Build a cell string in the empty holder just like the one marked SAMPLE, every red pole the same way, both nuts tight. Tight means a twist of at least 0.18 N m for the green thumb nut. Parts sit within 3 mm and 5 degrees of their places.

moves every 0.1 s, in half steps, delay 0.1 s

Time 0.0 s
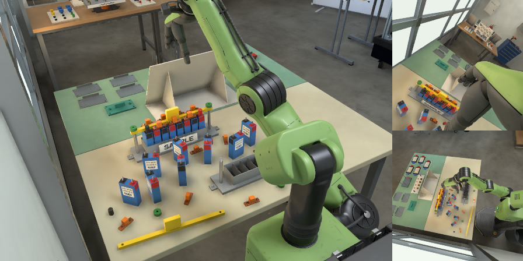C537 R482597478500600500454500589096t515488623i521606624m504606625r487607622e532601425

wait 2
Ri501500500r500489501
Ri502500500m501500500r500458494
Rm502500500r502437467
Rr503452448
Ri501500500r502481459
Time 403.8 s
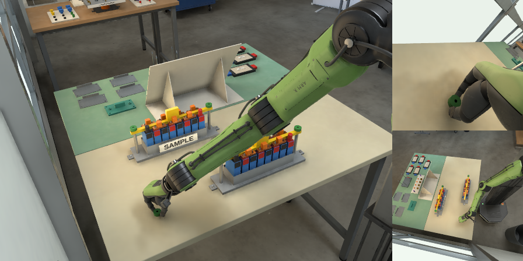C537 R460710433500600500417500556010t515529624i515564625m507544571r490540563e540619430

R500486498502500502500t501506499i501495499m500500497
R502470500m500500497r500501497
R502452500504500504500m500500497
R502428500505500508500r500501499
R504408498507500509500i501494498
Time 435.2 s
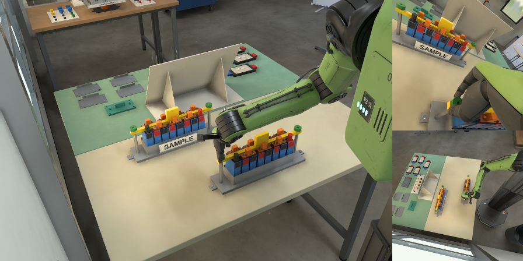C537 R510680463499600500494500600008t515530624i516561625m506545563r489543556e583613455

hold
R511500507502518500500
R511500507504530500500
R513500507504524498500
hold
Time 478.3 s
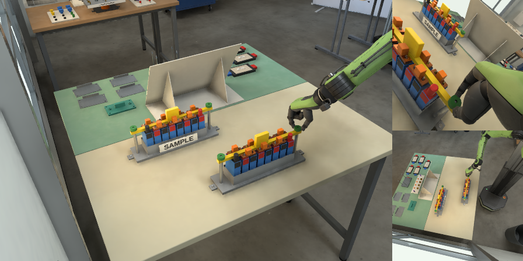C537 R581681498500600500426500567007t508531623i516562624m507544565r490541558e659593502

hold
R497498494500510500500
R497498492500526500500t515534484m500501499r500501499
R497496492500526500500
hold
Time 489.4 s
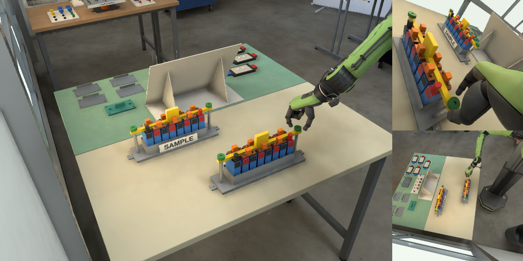C537 R581679498501600500410501543020t515522625i515572625m506543574r490540566e656583508

R500502500500500500500
hold
hold
Rt500506500i500496500
R500500500
Rt500506500i500496500
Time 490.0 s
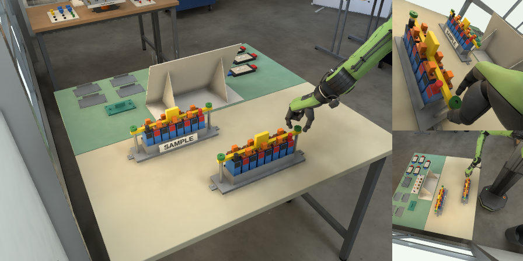C537 R581680498501600500410501543018t515524625i515571625m506543574r490540566e657585507

Rt500503500i500496500
Rt500500499i500496500
Ri500496500
Rt500508498i500495499
Rt502523493i503481493m500500497r500500498
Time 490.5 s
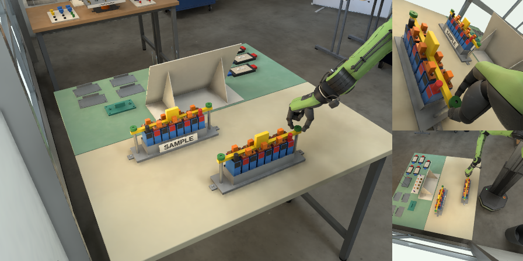C537 R581680498501600500410501543013t515526624i515565626m506543574r490540566e657585507

Rt504536486i506469486r500500497
Rt504539482i506466482m500500497r500500497
R500500500t503536484i506468484m500500497r500500497
Rt503536484i506468484m500500497r500500497
R500500504t503537482i505467483m500500497r500500497
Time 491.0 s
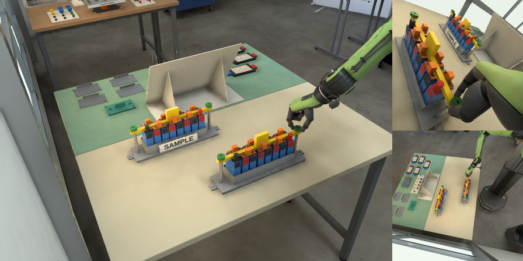C537 R581680497500600500410501543007t516531624i517563624m507543570r490540562e658586507

Rm500500497r500500497
Rm500500497r500501497
hold
R501500506500508500500t503536483m500500497r500501498
R500500504500522500500
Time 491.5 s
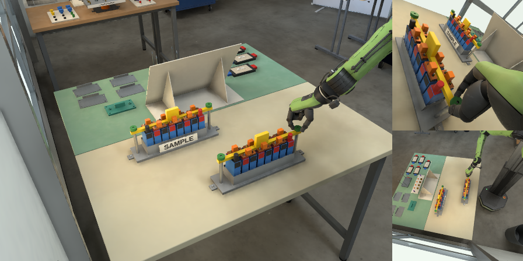C537 R581680497500600500410500543007t516531624i517563624m507544565r490541557e658586506

R500500504502532500500
R501500506502538500500m500501499r500501499
R503500506502532500500
R503500506
R503500508500506500500
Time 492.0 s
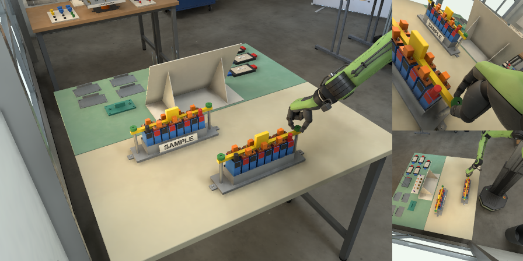C537 R580680497500600500424500565007t512532624i517562624m507544563r490542556e660593502

Rt509536483r500501500
hold
R503500508502508498500
R503500510502522498500
R503500510502528500500
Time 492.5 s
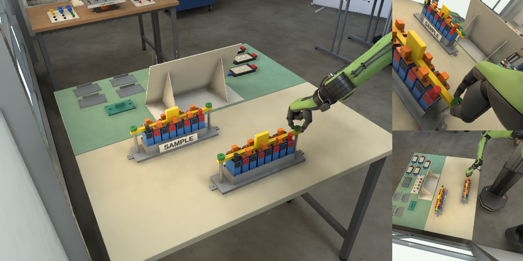C537 R580680497500600500427500568007t513531624i517561624m507545563r490543556e660594502

Rt510537482i504469484
hold
hold
R505502514502520500500t513537482
R505502514502532500500
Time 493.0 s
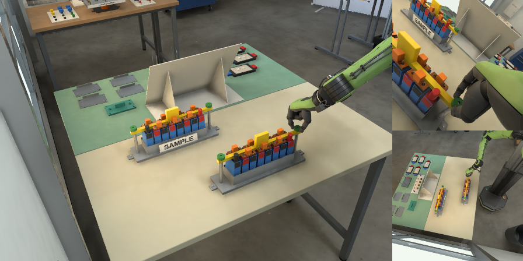C537 R580680497499600500435500576007t511531624i518561624m507545563r490543556e660597499

R507502513502524498500
Rt515538482i504471485
hold
hold
R512502517502520498500t516539481
R512502519502532498500
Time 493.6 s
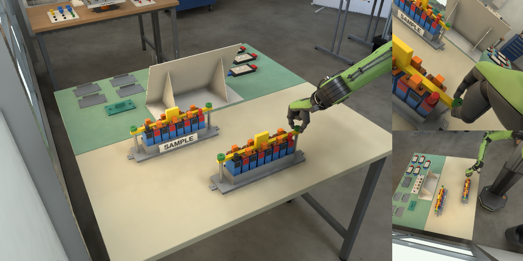C537 R579680497499600500445500583007t510530624i517560624m507545563r490543556e659601497

R512502517502526498500
Rt515540481i504473486
Rt498530485i505473485
Rt493511495i505475487m500501500
Rt492507497i504478488
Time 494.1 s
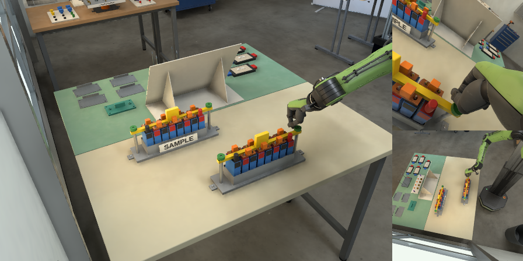C537 R578681499499600500457499590000t528559613i518550620m507544563r490543556e658604494

Rt493509496i505478487
Ri505476486
Rt492508495
R522496500
R522490500502502498500t493509495
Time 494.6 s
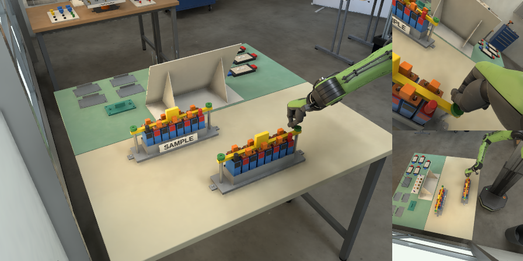C537 R578681499499600500458499591000t527559614i517550621m507545563r490543556e658604494

R522490500
hold
R508496497500500502500t493510494i506474485
Rt493511494
hold
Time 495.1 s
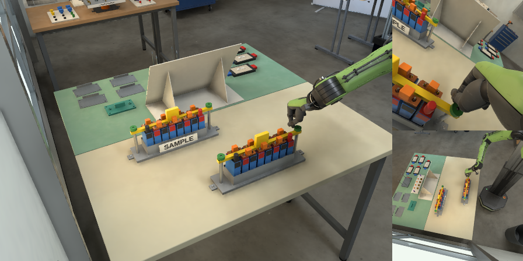C537 R578680499498600501458499591000t527559615i517550622m507545563r490543556e657604495

Rt493512493i506474484
hold
hold
hold
hold
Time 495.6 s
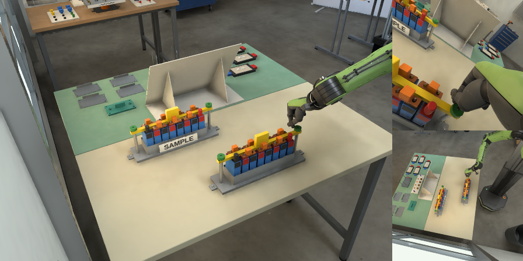C537 R578680499498600500458499591000t527559615i517549622m507545563r490543556e657604495

hold
R510478497504500500500t493512492
R510464495506500501500
R510472495
Ri505479487
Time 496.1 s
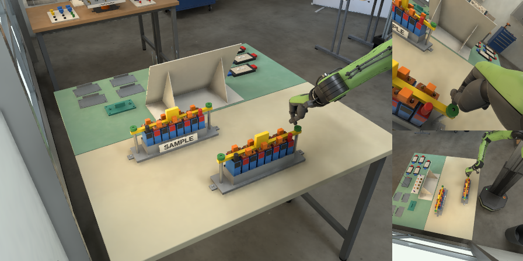C537 R579675499497600503458496591000t528558616i518545620m507545563r490543556e657601497

Rt487485509i498509506m499498512r500497510
hold
Ri499505503
Rt490498501i502491497m500500501
Rt492496501i501493497
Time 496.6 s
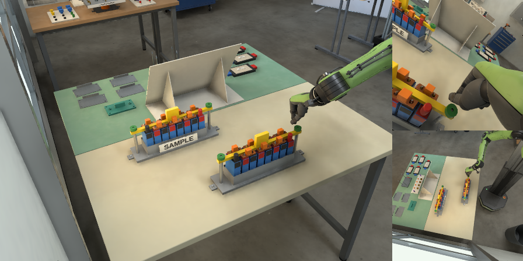C537 R579675499497600503458496591000t527552621i517552625m506543574r490540565e657600498

Rt490485503i500504500
Rt489476504i499517501m500500501
Rt489474504i498521501
Rt491478503
hold
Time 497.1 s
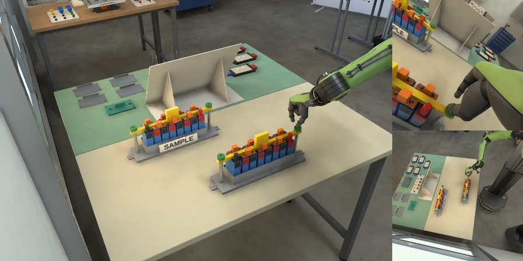C537 R579675499497600503458496591011t517529624i516567625m506543575r490540566e657600498

Rt499495500
hold
hold
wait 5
R500500500500496500500
R502502498500488500500
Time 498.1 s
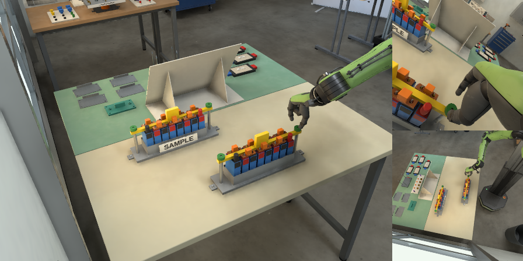C537 R579675499497600503458496591020t515522624i515571625m506543575r490540566e657600498

R502502498500478498500
R502504498500472498500
R504504496498470498500
R504504496498470498500
R504504496498470498500
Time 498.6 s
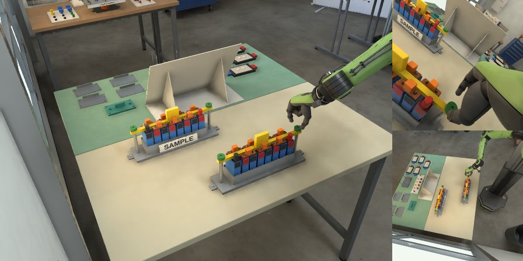C537 R580676498498600502441497580020t515522624i515571625m506543575r490540566e658595501

R504506498498470498500
R504512498498476498500
R502522498498484498500
R502520498500492498500
R502510498
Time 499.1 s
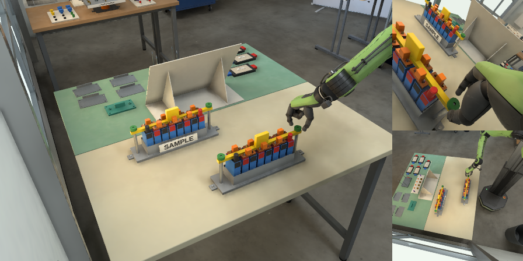C537 R581679498500600500424500564020t515522624i515571625m506543575r490540566e659590504

hold
hold
hold
Rt500506500i500495500
hold
R500500500t500506500i500495500
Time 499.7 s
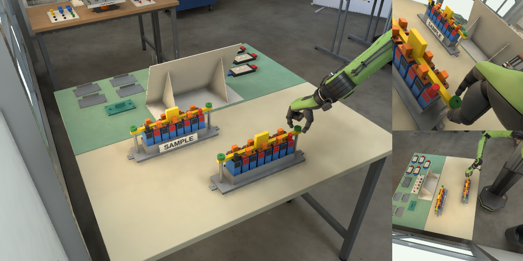C537 R581680498500600500423500564016t515525624i515569626m506543574r490540566e659592503

Rt500505500i500495500
Rt500499500i500495500
Rt500506498i501493498
Rt501521493i503479493m500500497r500500498
Rt504534486i506469485r500500497
Rt503533486m500500497r500500497
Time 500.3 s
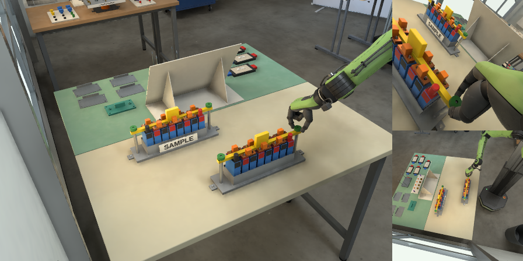C537 R581680498500600500423500564009t516529624i515564625m506543573r490540564e659592503

Rt503535484i507467483m500500497r500500497
Rt503536483i507466483m500500497r500500497
R498498498500498500500m500500497r500500497
Rt502536483m500500497r500501497
hold
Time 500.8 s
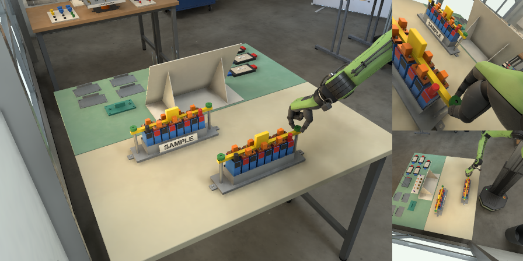C537 R581680498500600500423500563008t517530624i515563625m506543568r490540559e660592503

R500500498500508500500i507466482m500500497r500501498
R498500498500522500500
R498498498500534500500m500500497r500501498
R498498500500538500500
R498500500500528500500
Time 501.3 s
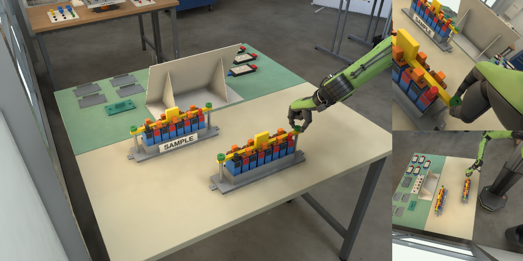C537 R581680498500600500435500576008t513530624i515563625m506543564r490542556e660596500

R498500500500514500500t506533485i505470485m500502499r500501499
Rt508531486i505471486
R500498500t509533486i505470486
Rt509536483i505467483
Rt509534485i505469485
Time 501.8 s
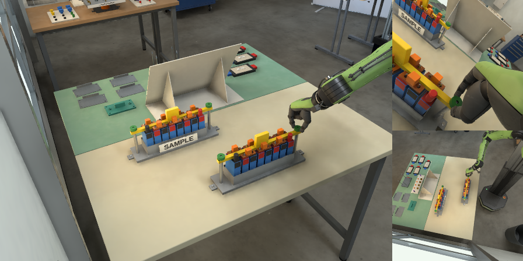C537 R581680498500600500443500582009t512530624i516562625m506545563r490543555e659600497

R500498500500506500500t508526490i504477490m500500499
R500498500500516500500
R500498500500524500500t509530488i504473488
R500498500500528500500t509533485i503470485m500500501
R500498500500522500500t511537483i505467483
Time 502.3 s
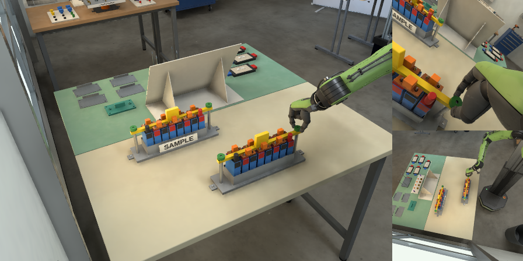C537 R581680498500600500454500589009t511530624i517562625m506545562r490543555e659603495

R500498500500512500500
Rt513537483i506468484
Rt514537482
hold
R500498500500508500500
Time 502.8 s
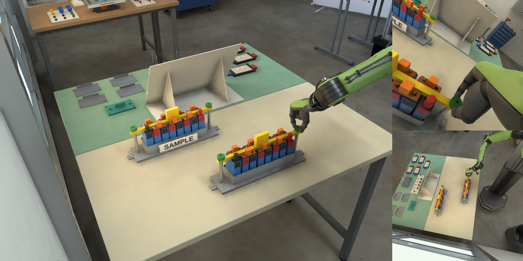C537 R581680498499600500461500592008t510530623i516562624m506545563r490543555e658605494

R500498500500524500500
R500498498500528498500t515537482i506469484
hold
hold
R502498500500502500500t518537482i506469485
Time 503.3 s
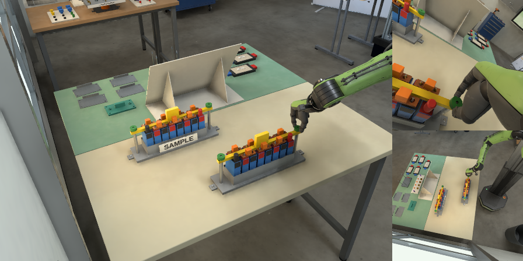C537 R581680498500600500474500596008t509530623i516561624m506545563r490543555e656608491

hold
hold
R502498498500516500500
R502498498500530500500t519538481i506470485
R500498496500524500500
hold
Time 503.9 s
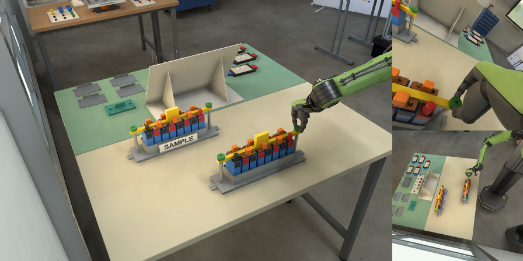C537 R581680498500600501483499599008t509530623i516561625m506545563r490543555e655610489

hold
R500500498500518500500t521538481
R500500496500532500500
R500500496500526500500
R500500496
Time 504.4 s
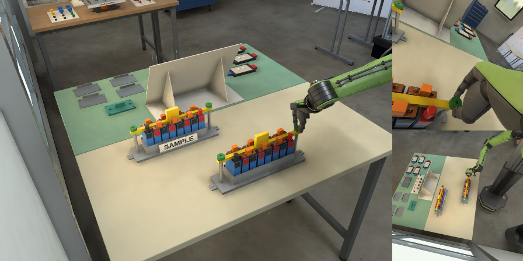C537 R581680498500600501497499600008t509530623i517562625m506545563r490543555e652613487

R490498499500502502500
R484498499
R482498500500502502500
R478498500500516502500
R474498500500528502500
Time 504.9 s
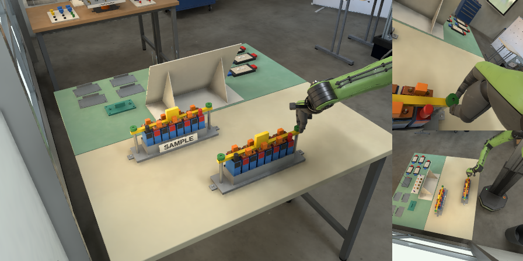C537 R583680498501600501502499600006t515532623i515561624m506545563r490543555e652614486

R474498500500520502500t505534484i506468483
hold
R478496500500502504500
hold
hold
